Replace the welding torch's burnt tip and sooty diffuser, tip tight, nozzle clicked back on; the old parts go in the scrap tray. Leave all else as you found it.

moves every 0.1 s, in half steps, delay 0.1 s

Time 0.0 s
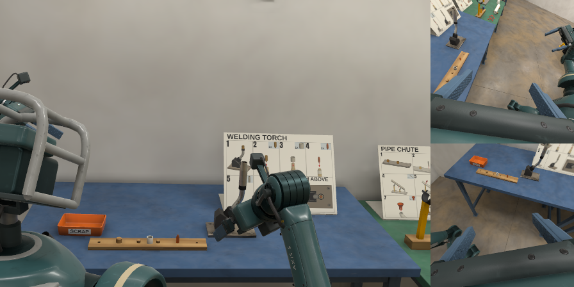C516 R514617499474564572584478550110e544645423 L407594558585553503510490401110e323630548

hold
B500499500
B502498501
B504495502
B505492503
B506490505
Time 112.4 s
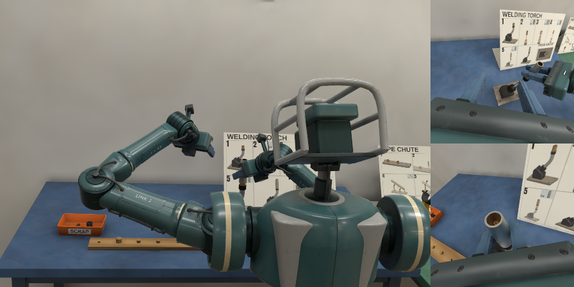C516 R523648665448553567580501560025e611662614 L495624648531557576593500462060e431621554

R498536501499500498500
R498532501
hold
R498516501
R498508501
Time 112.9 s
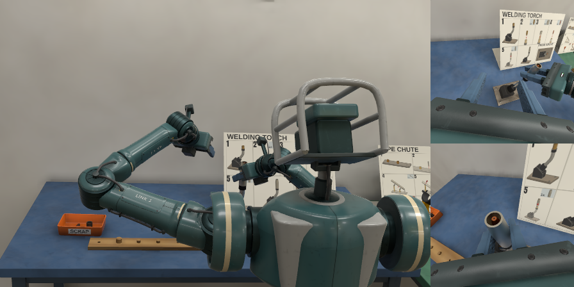C516 R523650665448552567580501561025e612663613 L495624648531557576593500462060e431621554

R498500501e490500500
R498494501
hold
R500492500
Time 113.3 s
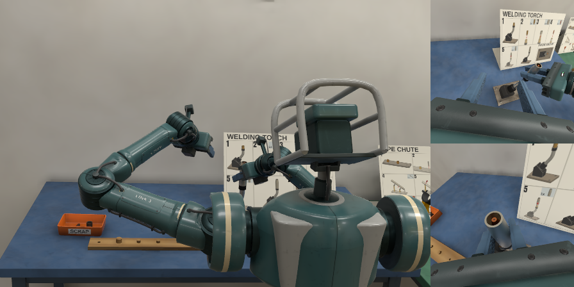C516 R523650665449554567580501560025e611663613 L495624648531557576593500462060e431621554

hold
hold
R500496500
R498500501500500500520
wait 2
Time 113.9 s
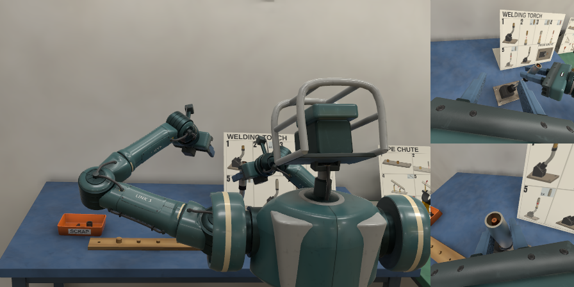C516 R523650666449554567580501560032e611663613 L495624648531557576593500462060e431621554

hold
R502500496500500500530
R513488484
R526474468
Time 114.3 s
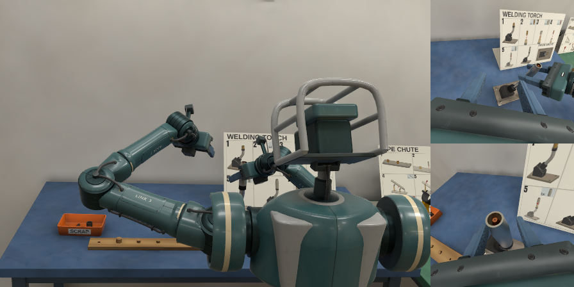C516 R524650665449554567580501560058e611663613 L495624648531557576593500462060e431621554

R538460450
R548450438
R551446433e538466513
R550446434e547448516
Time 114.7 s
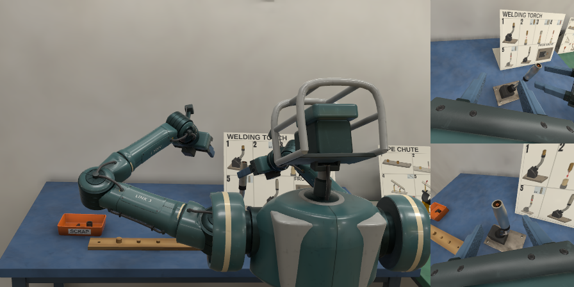C516 R533640653449554567580501560075e615662614 L495624648531557576593500462060e431621554

R540458448e541446513
R527472465e524466507
R515486483e509486503
Re503496501
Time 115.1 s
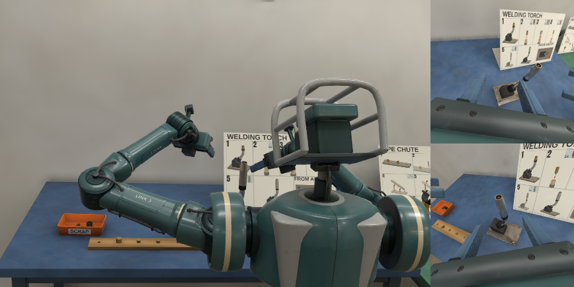C516 R540632643449554567580501561075e623652617 L495624648531557576593500462060e431621554

R500500500
hold
hold
hold
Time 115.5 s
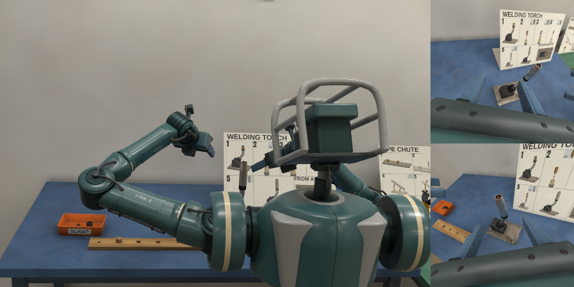C516 R540632643449554567580501560075e624652617 L495624648531557576593500462060e431621554

hold
hold
hold
hold
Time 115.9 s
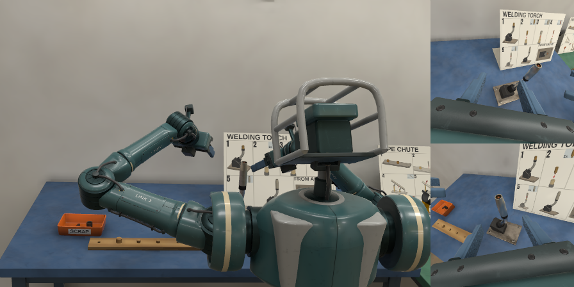C516 R540632643449554567580501560075e624652617 L495624648531557576593500462060e431621554

hold
hold
hold
hold
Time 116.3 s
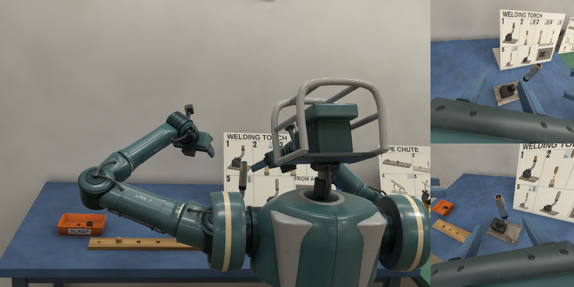C516 R540632643449554567580501560075e624652617 L495624648531557576593500462060e431621554

done
